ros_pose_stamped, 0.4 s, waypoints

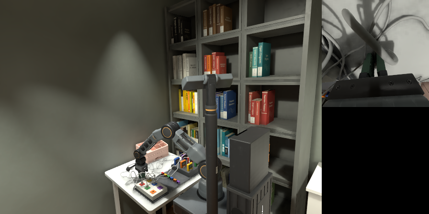R 559 138 13, 0 0 -100, 100 -3 0, 10. Base. Camera -495 832 762, 74 -65 -18, -67 -74 -6
pose: {position: {x: 0.5590, y: 0.1376, z: 0.0129}, orientation: {x: 0.719, y: 0.695, z: 0.000, w: 0.000}}
gripper: {position: 0.0104}
base: {forward: 0.0000, left: 0.0000, turn_left: 0.000}

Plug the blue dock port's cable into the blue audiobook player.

pose: {position: {x: 0.5579, y: 0.1337, z: 0.0239}, orientation: {x: 0.734, y: 0.679, z: 0.004, w: -0.002}}
gripper: {position: 0.0000}
base: {forward: 0.0001, left: 0.0000, turn_left: -0.001}
